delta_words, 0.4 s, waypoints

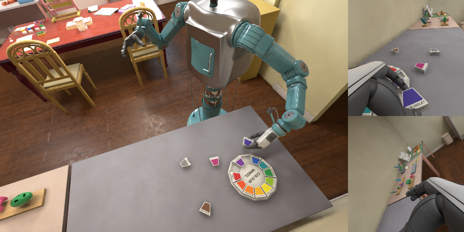R -272 460 825, 29 14 -95, -94 19 -26, 96, tips 15 -12 123, 21 106 124, 4 106 125. L 292 786 404, -45 84 31, 56 -1 83, 26, tips 16 -19 124, 15 -73 126, 7 -45 63. Base. Camera 867, -9 79 61, 99 11 0

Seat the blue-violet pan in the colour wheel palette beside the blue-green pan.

R up 1 tipaway 0 L left 6 down 2 near 35 ccw 18 close 14t501490498i500510497m500500500 B500500500
